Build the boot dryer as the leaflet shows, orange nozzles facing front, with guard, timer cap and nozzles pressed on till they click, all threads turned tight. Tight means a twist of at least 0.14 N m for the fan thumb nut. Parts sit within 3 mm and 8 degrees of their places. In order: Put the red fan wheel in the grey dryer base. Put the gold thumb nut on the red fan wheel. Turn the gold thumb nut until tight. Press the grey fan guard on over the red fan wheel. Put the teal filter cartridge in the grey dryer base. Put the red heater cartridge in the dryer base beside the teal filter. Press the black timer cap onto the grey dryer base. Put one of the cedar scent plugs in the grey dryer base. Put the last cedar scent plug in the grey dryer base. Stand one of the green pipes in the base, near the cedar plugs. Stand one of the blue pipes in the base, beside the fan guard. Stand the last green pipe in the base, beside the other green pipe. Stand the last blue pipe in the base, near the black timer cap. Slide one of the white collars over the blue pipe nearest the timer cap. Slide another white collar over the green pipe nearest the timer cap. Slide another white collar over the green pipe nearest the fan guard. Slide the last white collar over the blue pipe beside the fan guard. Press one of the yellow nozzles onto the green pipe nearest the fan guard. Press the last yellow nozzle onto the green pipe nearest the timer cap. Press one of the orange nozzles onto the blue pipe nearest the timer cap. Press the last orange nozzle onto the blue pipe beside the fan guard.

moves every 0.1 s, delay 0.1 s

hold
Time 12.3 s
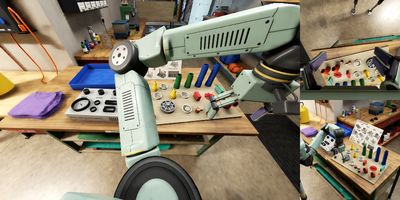C546 R564567298500600500401500515120e484536326

R500497500
R500492500e500492500
R500488500e500487500
R500489500e500488500
hold
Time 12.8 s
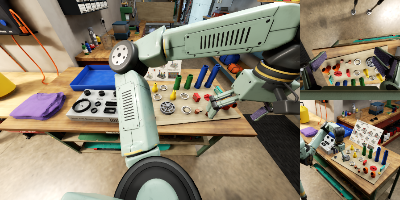C546 R564567298500600500401500515120e484536326

R500499500
hold
hold
R503503506500499500460
R507508515500496500460
R512514526500491500460
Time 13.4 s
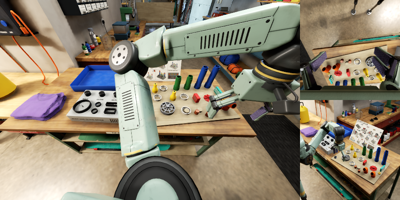C546 R565567299500600500401500514118e484537327

R516519534500487500460
R518522539500483500460
R519523541500481499460
R519522541501480499460
R519521539501480500460
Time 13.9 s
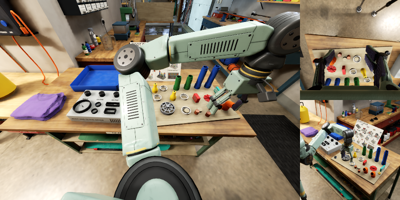C546 R574579320500600499401500484071e487540329

R518521538501480500466
R518521539501480499500
R519522541501480499500
R520522541501481500500
R519523541501482500500
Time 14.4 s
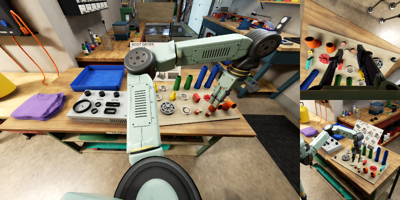C546 R583589338500600499412499453037e496544332

R517521537501485499500
R513515528501491499500
R509509518
R505505508501499499500
hold
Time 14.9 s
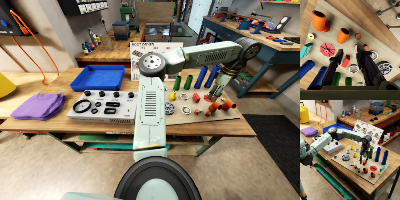C546 R590597353500600500421500438037e502548333

R500500500
hold
hold
B502496502
B505489506
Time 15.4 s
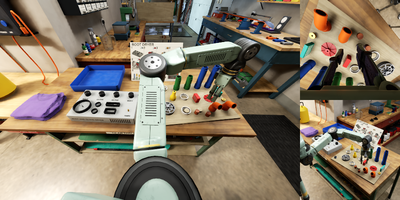C546 R590597353501600500421501438037e502548334

B508480511
B511472514
B514467517
B516463519
B517462520
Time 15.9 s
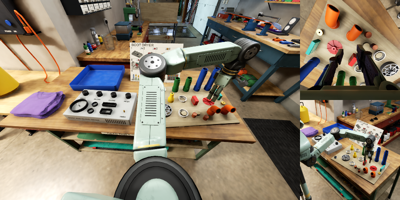C546 R590597353501600500421501438037e502548333

B517461520
B516463520
B514467518
B512473515
B509479511
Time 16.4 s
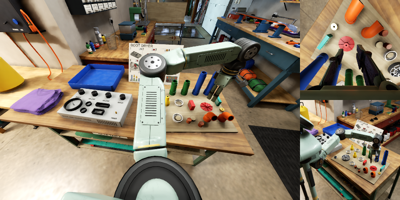C546 R590597353500600500421500438037e502548333

B506486507
hold
hold
R499499500
hold
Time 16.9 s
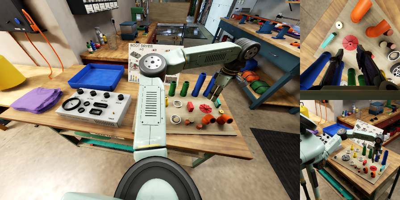C546 R590597353501600500421501438037e502548333

hold
hold
hold
R500507500
R499515501
R499526501
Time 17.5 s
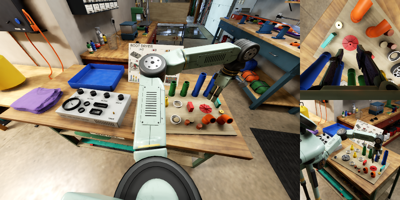C546 R590600353500600500421500438037e502549334

R499533501
R499538501
R499537501
R500527500
R500519500
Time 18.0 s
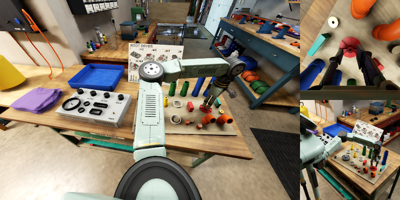C546 R589617354500600500421500438037e501557336

R500509500
hold
hold
R500500500500500501480
R500500500
R500500500500500500500
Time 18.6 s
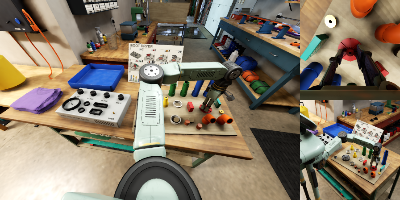C546 R589620354500600500421500438036e501558336

hold
hold
hold
R500498500
R500492500500500500497
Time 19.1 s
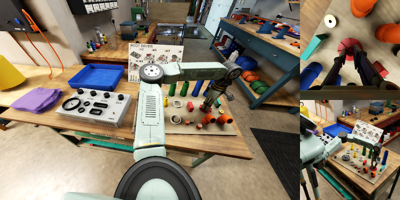C546 R589620354500600500421500438020e501558336

R499484500
R493474500
R483468500500499500500
R468472500500494500500
R455481499500489500500
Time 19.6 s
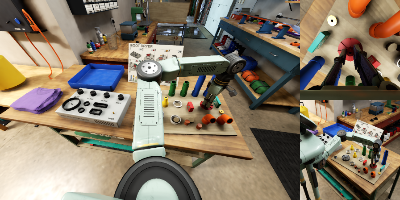C546 R582607354500600500424501436020e494552334

R447487499499485500500
R444488499499483500500
R445490499499482501500
R445491499500481501500
R445491500500481501500
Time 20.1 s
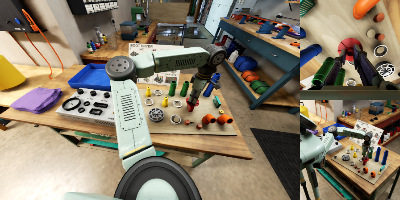C546 R554601353500600501447501415020e468547326

R448491499499481500500
R450493500499481500500
R449494500499480501500
R451494499500481501500
R453495499500481500500
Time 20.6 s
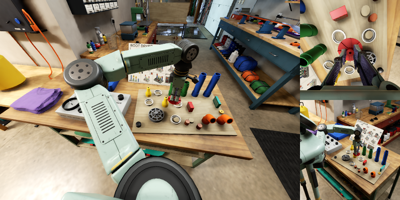C546 R530598353500600500475500403020e447544311

R453496499500481500500
R453497500499480500500
R455497500499481501500
R454497500500481501500
R455497499500481501500
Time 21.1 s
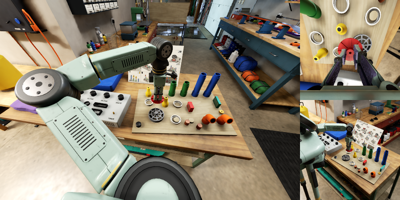C546 R505596352500600500510500401020e433543295

R455497499500481500500
R456497500500481500500
R456497500500481501500
R455497499500481501500e490495473
R455497499500481500500e491496474
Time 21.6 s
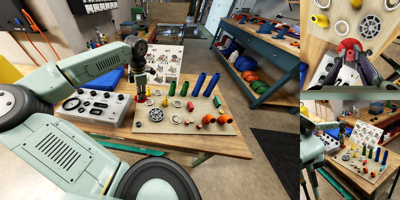C546 R482594352500600500544500410019e425543280

R455497499500481500500e492498476
R454498500500481500500e494499478
R455498500500481501500
R455497499500481501500
R454496499500481500500
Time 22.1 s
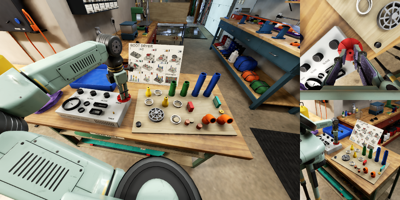C546 R458592352500600500572500431019e422542268

R452497499500481500500
R451497500500481501500
R451496499500481501500
R450496499500481500500
R449497499500481500500
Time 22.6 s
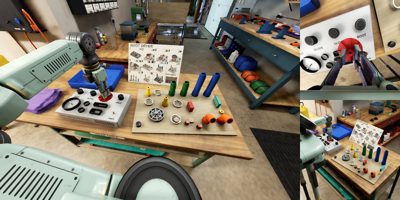C546 R432591351500600500591500460019e421542262

R447497499500481501500
R446497499500482501500
R444496500500482501500
R444497500500483500500
R445497500500486501500
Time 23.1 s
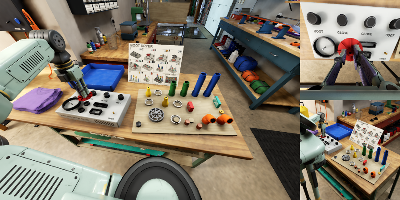C546 R404589351501600500600499493019e420544264

R449500499500490501500
R460509500500494501500
R472520500
R487522501
R495518501
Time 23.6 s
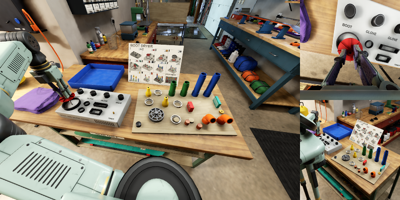C546 R383593350501600500600499506019e420549270

R500509501
hold
R501500500
hold
R500501500
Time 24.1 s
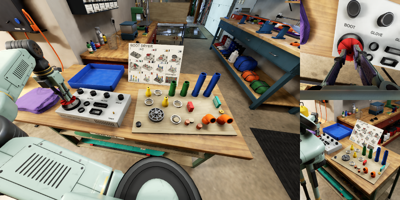C546 R382597350500600500600500505019e419550269

R500503501
R501506501
R501508501
R500510500
R500514500
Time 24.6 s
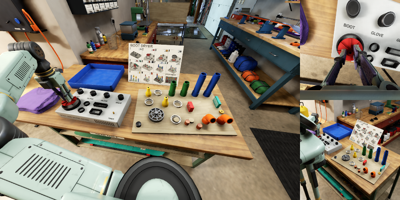C546 R382599351500600500600500505019e419551269

R500517500
R500516500
R500513500
R500507500
hold
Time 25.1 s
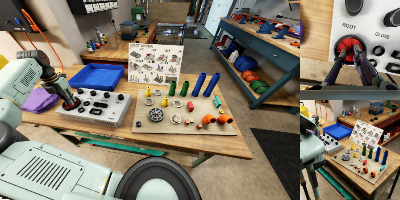C546 R382607351500600500600500505020e417554268

hold
R500501500500500500519
hold
hold
R500501500
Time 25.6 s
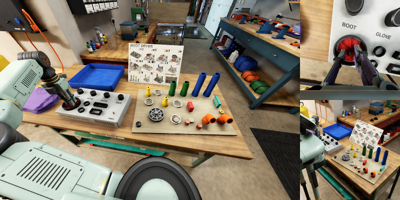C546 R382607351500600500600500505030e417554268

hold
hold
R500497500
R501489500
R505477500
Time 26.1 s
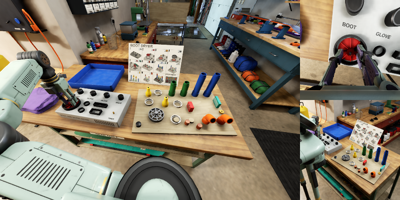C546 R382605350500600500600500505039e418553268

R512468500
R525470499
R540482499
R552492499500499500500
R557500499
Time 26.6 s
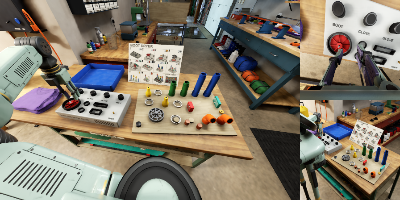C546 R398594350499600500600501506039e419546263

R559503499
R559504499e499499494
R558504499e497506499
R557504499500499499500
R559504499
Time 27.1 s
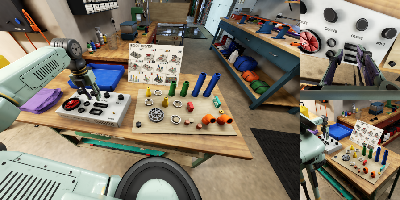C546 R429596350499600500600501507039e419545260

R558503499500499499500
R560504499e500508516
R559504499499499499500e499512520
R557504499e503503521
R558503499500499499500
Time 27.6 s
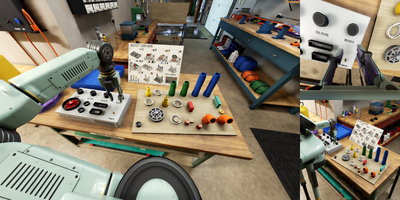C546 R462598349499600500600501508039e421545268

R558503499e507502527
R558503499e508508533
R558504499500499499500e511504534
R557504499
R559504498e519500538
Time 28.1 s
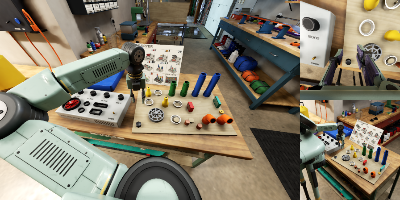C546 R493600348500600500599500510039e426545284

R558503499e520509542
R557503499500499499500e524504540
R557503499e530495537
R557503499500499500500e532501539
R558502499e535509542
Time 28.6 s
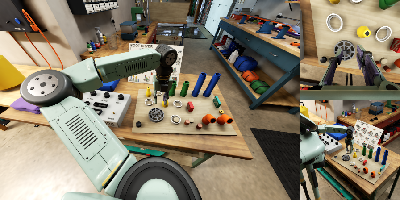C546 R520601348499600500599501511039e441546306

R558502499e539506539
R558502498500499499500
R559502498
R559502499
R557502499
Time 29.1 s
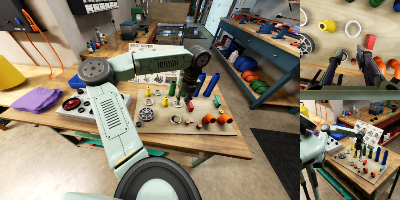C546 R550602347500600499599501512039e464545323

R558502499501499499500
R559502498e553509521
R557502499e553517520
R558502499e555514515
R557502499500499500500e556505508
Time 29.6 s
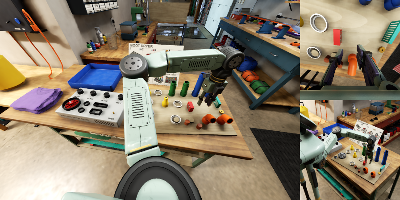C546 R581603346500600500599500513039e492549333

R558502498e557504504
R557503499
R548509500
R537519500
R522524500
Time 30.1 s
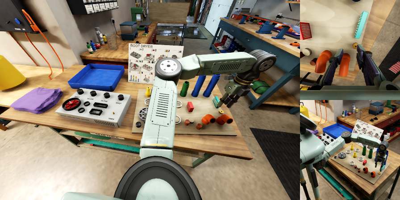C546 R608608346499600499599501514039e519553334

R509522501
R502515501
R499507501
hold
R500500500
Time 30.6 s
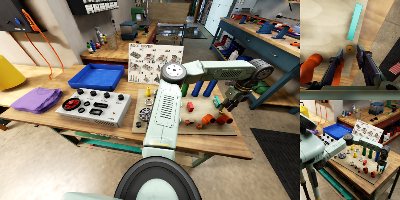C546 R610614346500600500599500514039e521556334

hold
R500504500
R500511500
R499517500
R499518500
R499513500
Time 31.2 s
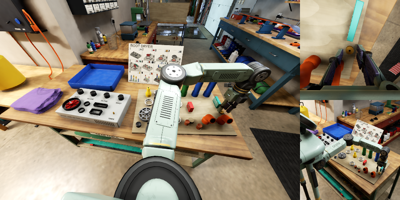C546 R610619346500600500599500514039e520559335

R500506500
hold
hold
R500500500500500500482
hold
hold
